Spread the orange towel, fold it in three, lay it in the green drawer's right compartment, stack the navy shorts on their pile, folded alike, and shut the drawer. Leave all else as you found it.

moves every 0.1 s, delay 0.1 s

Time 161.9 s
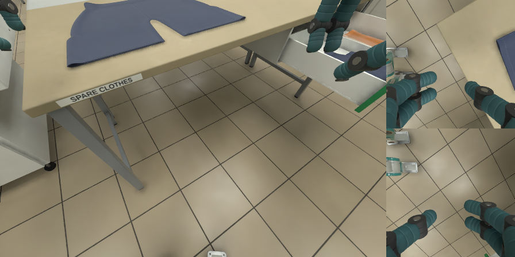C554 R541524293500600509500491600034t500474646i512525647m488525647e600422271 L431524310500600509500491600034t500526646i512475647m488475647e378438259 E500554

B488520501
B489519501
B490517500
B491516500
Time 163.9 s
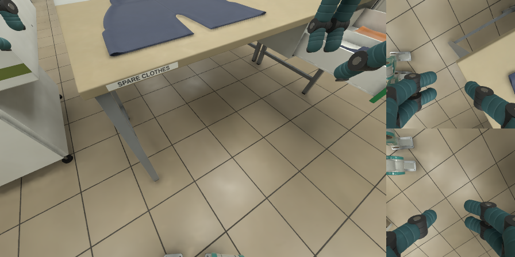C554 R541524293500600509500491600034t500474646i512525647m488525647e600422271 L431524311500600509500491600034t500526646i512475647m488475647e378438259 E500554

E575466
E604452
E620444
E618445
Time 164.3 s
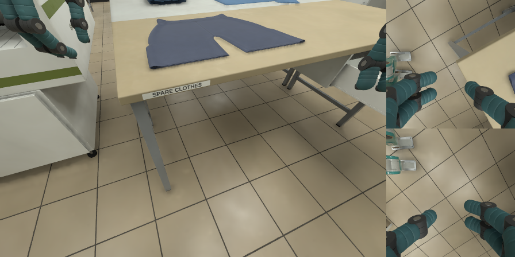C548 R555526279502600509525491596034t500474646i512525647m488525647e606425242 L453526324503600509525491596034t500526646i512475647m488475647e389440287 E515548

E598454
E564470
hold
hold
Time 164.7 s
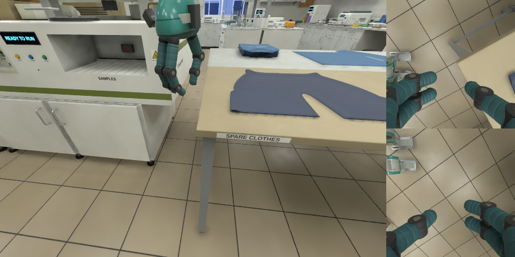C536 R571530248506600507564491576034t500474646i512525647m488525647e601429193 L498530333506600507564491576034t500526646i512475647m488475647e424444328 E540536

hold
hold
hold
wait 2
E487504
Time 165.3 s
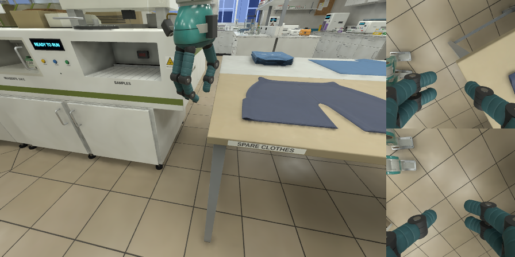C534 R571531245506600507568491573034t500474646i512525647m488525647e599429188 L503531333506600507568491573034t500526646i512475647m488475647e429445331 E543534

E459511
E425520
E395527
E380532
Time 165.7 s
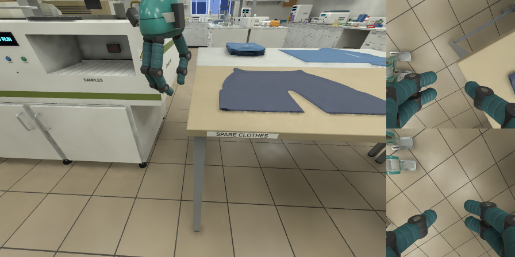C537 R567530259505600508552491585034t500474646i512525647m488525647e605428209 L482530332505600508552491585034t500526646i512475647m488475647e410444315 E532537

E382531
E402526
E436517
hold
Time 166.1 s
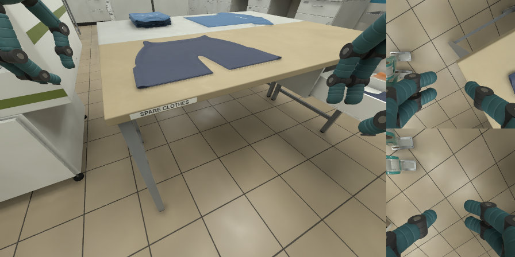C545 R546527288500600509507491599034t500474646i512525647m488525647e602426261 L437527313501600509507491599034t500526646i512475647m488475647e380441266 E504545

hold
hold
hold
hold
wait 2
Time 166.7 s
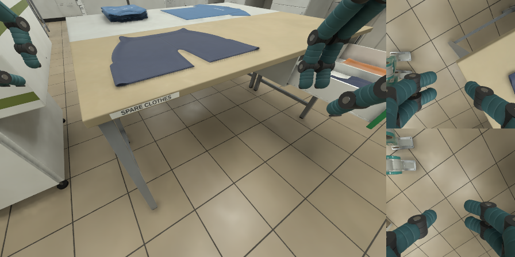C546 R541527292500600509500491600034t500474646i512525647m488525647e600425269 L431527309500600509500491600034t500526646i512475647m488475647e378441257 E500546

B500501499
B500504498
B501507496
B502510494
B502512492
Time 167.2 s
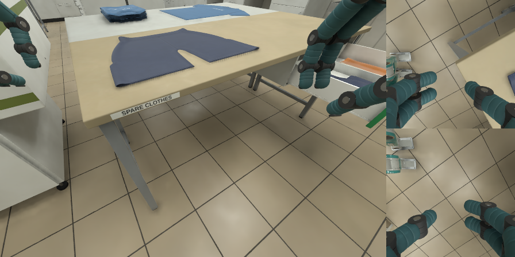C546 R541527292500600509500491600034t500474646i512525647m488525647e600425269 L431526309500600509500491600034t500526646i512475647m488475647e378441257 E500546

B502515490
B503518488
B503521487
B503523486
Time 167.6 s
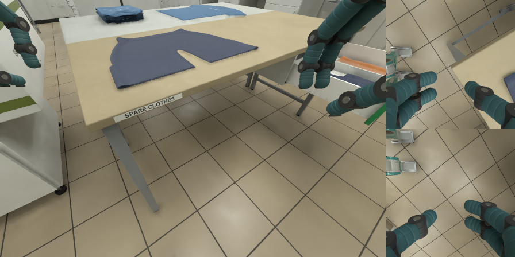C546 R541527292500600509500491600034t500474646i512525647m488525647e600425269 L431526309500600509500491600034t500526646i512475647m488475647e379441256 E500546

B504526484
B505528482
B505530481
B505532480
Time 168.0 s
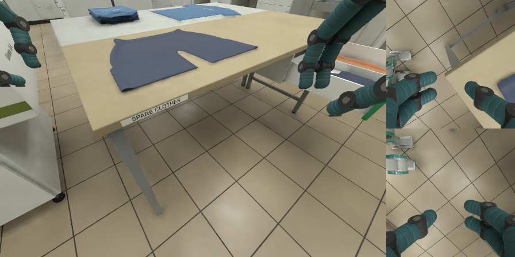C546 R541527292500600509500491600034t500474646i512525647m488525647e601425270 L431527309500600509500491600034t500526646i512475647m488475647e379441256 E500546

B505533478
B506534477
B506536477
B506537477
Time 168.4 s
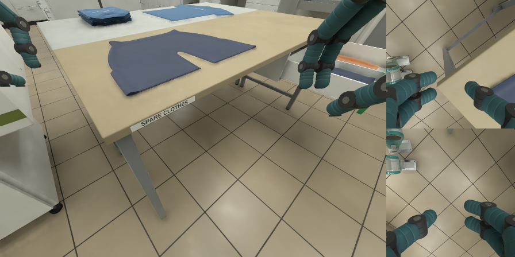C546 R541527292500600509500491600034t500474646i512525647m488525647e601425270 L431526309500600509500491600034t500526646i512475647m488475647e380441256 E500546

B506538476
B507539475
B507540475
B506539475
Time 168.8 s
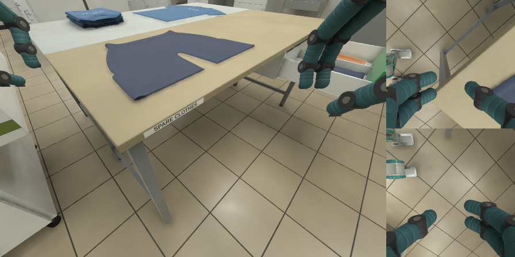C546 R541527292500600509500491600034t500474646i512525647m488525647e601425270 L431526309500600509500491600034t500526646i512475647m488475647e380441256 E500546

B506539475
B507539475
B507539475
B506538476
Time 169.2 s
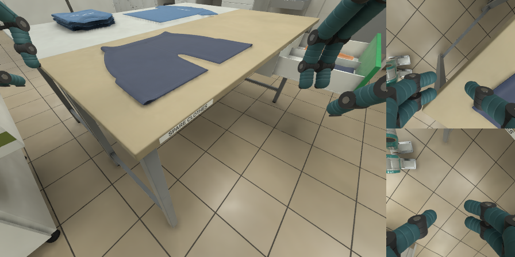C546 R541527292500600509500491600034t500474646i512525647m488525647e601425270 L431526309500600509500491600034t500526646i512475647m488475647e380441256 E500546

B506536477
B506535477
B505534478
B505533479
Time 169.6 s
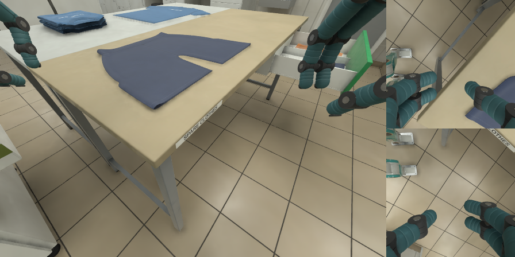C546 R541527292500600509500491600034t500474646i512525647m488525647e601425270 L431527309500600509500491600034t500526646i512475647m488475647e380441256 E500546

B505531481
B505529482
B504527483
B504524484
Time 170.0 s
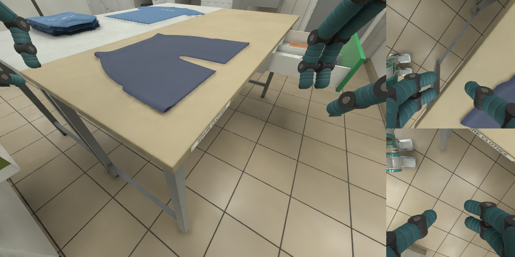C546 R541527292500600509500491600034t500474646i512525647m488525647e601425269 L431527309500600509500491600034t500526646i512475647m488475647e379441256 E500546

B504522485
B503520487
B502517489
B502514491
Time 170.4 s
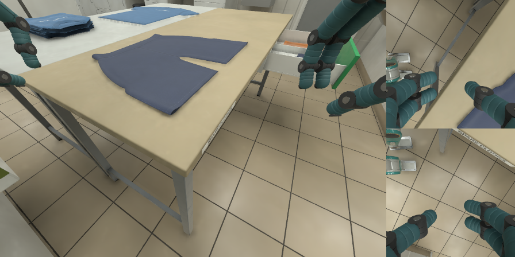C546 R541527292500600509500491600034t500474646i512525647m488525647e601425269 L431527309500600509500491600034t500526646i512475647m488475647e379441256 E500546

B502511493
B501508495
B501505497
hold
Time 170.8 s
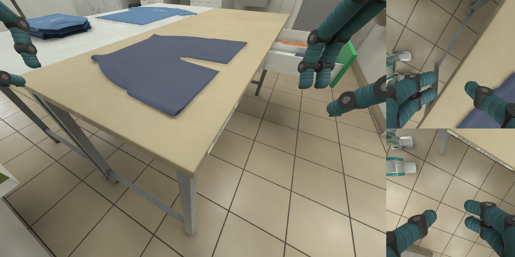C546 R541527292500600509500491600034t500474646i512525647m488525647e600425269 L431527309500600509500491600034t500526646i512475647m488475647e379441257 E500546

B501502499
B502505497
B503509494
B505513492
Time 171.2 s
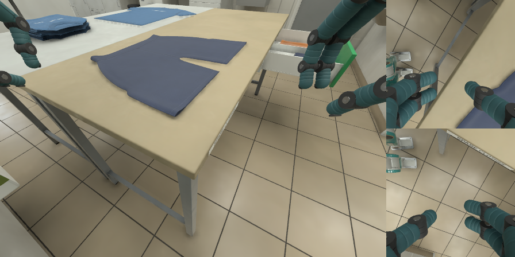C546 R541527292500600509500491600034t500474646i512525647m488525647e600425269 L431526309500600509500491600034t500526646i512475647m488475647e378441257 E500546

B508517489
B510521487
B511524485
B511526483
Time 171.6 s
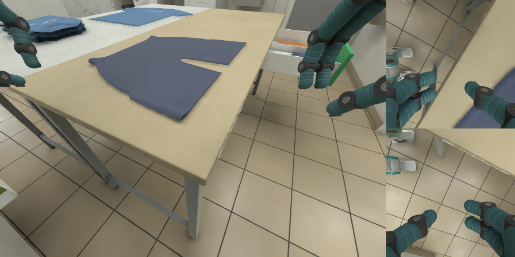C546 R541527292500600509500491600034t500474646i512525647m488525647e601425269 L431527309500600509500491600034t500526646i512475647m488475647e379441256 E500546

B513529481
B514532480
B515534479
B516535477
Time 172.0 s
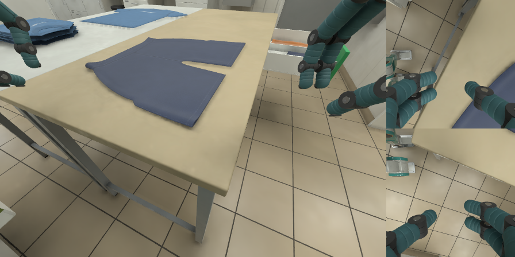C546 R541527292500600509500491600034t500474646i512525647m488525647e601425269 L431526309500600509500491600034t500526646i512475647m488475647e380441255 E500546

B517536476
B517537476
B517538476
B518538476
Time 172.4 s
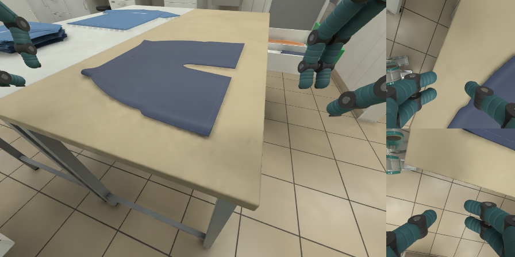C546 R541527292500600509500491600034t500474646i512525647m488525647e601425269 L431527309500600509500491600034t500526646i512475647m488475647e380441255 E500546

B518538476
B517537477
B516535477
B515533478
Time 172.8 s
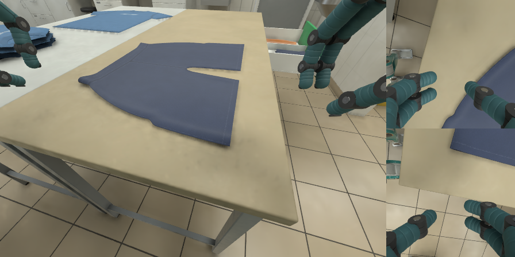C546 R541527291500600509500491600034t500474646i512525647m488525647e601425269 L431527309500600509500491600034t500526646i512475647m488475647e380441255 E500546

B514531480
B513530481
B512527483
B511524485
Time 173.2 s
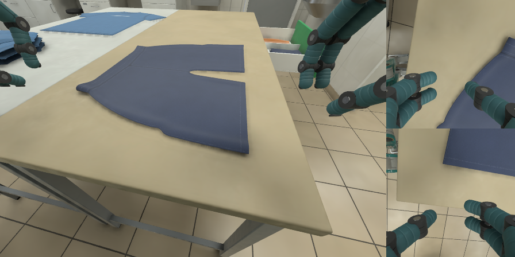C546 R541527292500600509500491600034t500474646i512525647m488525647e601425269 L431527309500600509500491600034t500526646i512475647m488475647e379441256 E500546

B509520487
B507516489
B506513492
B504509494
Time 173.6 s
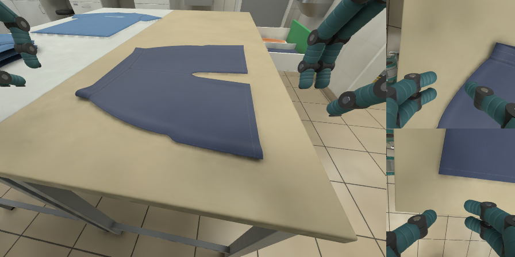C546 R541527292500600509500491600034t500474646i512525647m488525647e600425269 L431527309500600509500491600034t500526646i512475647m488475647e379441256 E500546

B502505497
hold
hold
hold
